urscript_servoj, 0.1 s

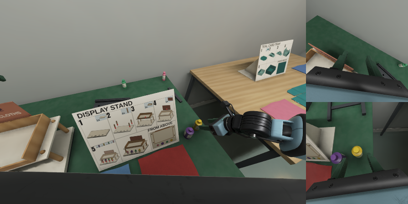R joints 91 75 -95 129 -127 45 -147, 439 -270 899, 47 31 -82, 55 -83 0, 60. L joints 131 94 -90 117 59 -87 58, 438 585 1159, 55 45 -71, 64 -77 0, 55. Torso joints 458. Base. Camera 160 2 1373, 67 1 -74, 2 -100 0
servoj([1.5964, 1.3069, -1.6573, 2.2491, -2.2213, 0.7801, -2.5729]) # right
rq_move(117) # right
servoj([2.2891, 1.6437, -1.5642, 2.0498, 1.0354, -1.5171, 1.0183]) # left
rq_move(126) # left
set_torso([0.458])
set_base([0.000, 0.000, 0.0000])

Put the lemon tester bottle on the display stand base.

servoj([1.5834, 1.3001, -1.6585, 2.2358, -2.2393, 0.7579, -2.5657]) # right
rq_move(124) # right
